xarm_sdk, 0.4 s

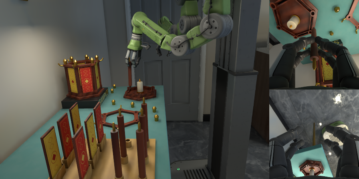R 152 -616 191, 0 0 -100, -90 43 0, 51, tips 18 -33 147, 18 33 147, -18 32 146, -18 -32 146. L 419 -132 219, 21 -10 -97, 49 87 1, 0, tips 18 8 146, 18 -5 146, -18 -16 147, -18 17 147. Base. Camera 422 1071 455, 0 -95 -31, -100 2 -6
right.set_servo_cartesian([151.9, -615.6, 191.1, -179.8, 0.0, -115.6])
right.set_gripper_position(341)
right.move_thumb(18.3, -33.4, 146.6)
right.move_index(18.4, 33.2, 146.5)
right.move_middle(-18.4, 32.5, 146.4)
right.move_ring(-18.4, -32.4, 146.3)
left.set_servo_cartesian([418.8, -131.7, 219.2, 179.2, 13.5, 150.5])
left.set_gripper_position(0)
left.move_thumb(18.4, 7.9, 145.5)
left.move_index(18.4, -5.1, 145.9)
left.move_middle(-18.4, -15.9, 146.6)
left.move_ring(-18.4, 17.3, 146.6)
base.move(0.0, 0.0, 0.0)

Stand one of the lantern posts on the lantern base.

right.set_servo_cartesian([151.8, -615.6, 191.1, -179.8, 0.0, -115.6])
right.move_thumb(18.3, -33.9, 146.5)
right.move_index(18.4, 33.1, 146.6)
right.move_middle(-18.4, 32.4, 146.3)
right.move_ring(-18.4, -32.8, 146.1)
left.set_servo_cartesian([387.1, -245.2, 222.2, 179.6, 14.2, 145.3])
left.set_gripper_position(4)
left.move_thumb(18.4, 5.4, 144.5)
left.move_index(18.4, -2.6, 144.6)
left.move_middle(-18.4, -10.8, 145.3)
left.move_ring(-18.4, 12.6, 145.1)
